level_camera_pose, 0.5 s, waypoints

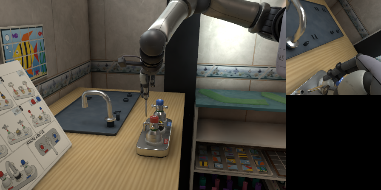R 10 248 813, 0 100 0, -5 0 100, 7, tips 12 29 104, 20 47 106, 5 50 105, -8 36 47. Base. Camera 396, 0 29 96, 100 -1 0
R503562453500600500495500600007t500500500i500500500m500500500r500500500 B500500500

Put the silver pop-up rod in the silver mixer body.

R503563453500600500496500600000t502509497i498494498m500496498r500501499
